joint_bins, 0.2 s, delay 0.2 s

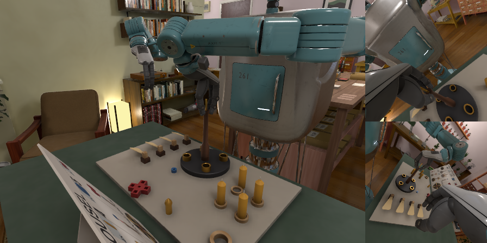R joints 58 73 -35 120 103 -76 -22, 407 -269 230, 0 0 -100, 42 91 0, 35, tips 15 22 124, 21 72 125, 4 72 125. L joints 98 6 -89 74 126 -101 -104, 394 1 191, 0 -1 -100, 100 7 0, 10, tips 14 -32 124, 25 -57 126, 6 -57 125. Torso joints 300. Base. Camera 842 393 382, -63 -69 -36, -74 68 -2

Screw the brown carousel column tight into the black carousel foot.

127 128 128 128 128 129 127 94 128 128 128 128 128 128 128 128 128 134 117 119 123 125 117 95 0 128 128 128 128 128 128 128 128 128 129 128 128 128
